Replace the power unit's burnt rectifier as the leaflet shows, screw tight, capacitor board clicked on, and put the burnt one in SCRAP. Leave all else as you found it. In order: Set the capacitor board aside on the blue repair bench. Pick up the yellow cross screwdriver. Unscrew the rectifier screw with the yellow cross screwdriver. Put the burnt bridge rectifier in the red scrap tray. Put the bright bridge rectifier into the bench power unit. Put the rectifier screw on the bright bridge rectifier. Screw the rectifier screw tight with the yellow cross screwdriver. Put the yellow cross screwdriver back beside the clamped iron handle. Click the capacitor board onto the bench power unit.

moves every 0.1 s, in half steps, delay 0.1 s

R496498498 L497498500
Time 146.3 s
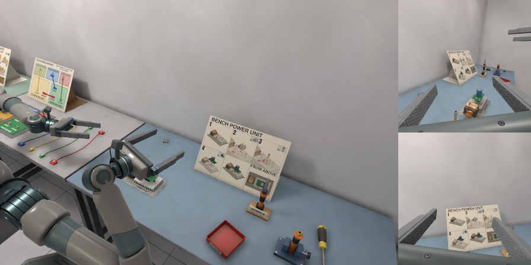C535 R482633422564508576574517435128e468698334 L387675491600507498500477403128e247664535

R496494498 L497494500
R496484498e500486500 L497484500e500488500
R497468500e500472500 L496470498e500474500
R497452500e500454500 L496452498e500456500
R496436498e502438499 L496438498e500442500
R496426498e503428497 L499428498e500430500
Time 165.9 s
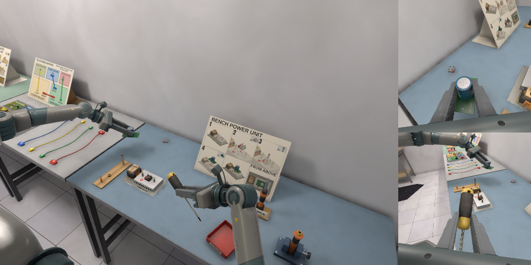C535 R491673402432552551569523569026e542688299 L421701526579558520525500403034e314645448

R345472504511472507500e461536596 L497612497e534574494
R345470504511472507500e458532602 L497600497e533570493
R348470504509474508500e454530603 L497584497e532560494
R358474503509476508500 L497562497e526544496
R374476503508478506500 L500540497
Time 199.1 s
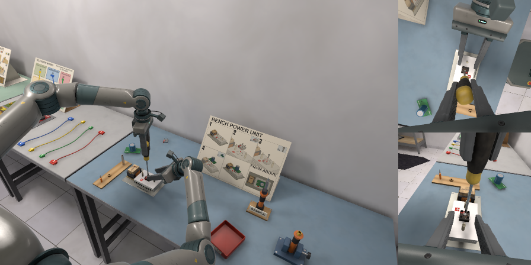C535 R457716462431561539549500587047e510700355 L451684466500600500477500403029e368609445

L497498497500662500500
L497498497500662500500e505520503
L497498497500662500500
L497498497500660500500
L497498497500660500500
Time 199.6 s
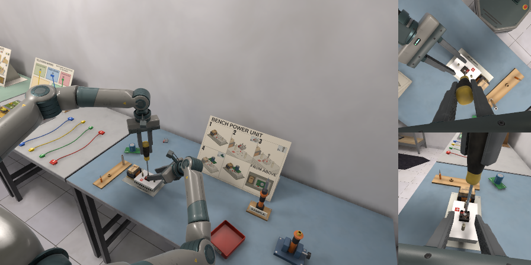C535 R457716462431561539549500587047e510700355 L451684466501600500403501474029e367613446

L497496497500638500500
L497498497501594502500
L497498497501550502500
hold
L499498498
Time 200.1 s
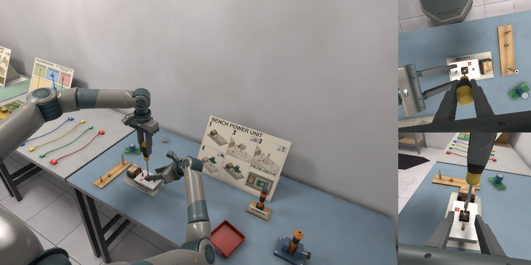C535 R457716462431561539549500587047e510700355 L451684466500600500415500552029e367616446

hold
hold
hold
L497502497
L497506497
L497512497499502498500
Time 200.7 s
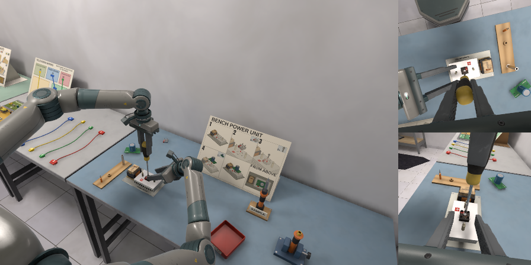C535 R457716462431561539549500587047e510700355 L451685466500600500416500555029e368616446

L497516497499500498500
L499512498500492500500
L499506498500476500500
L499504498500436500500
L499504498500396500500
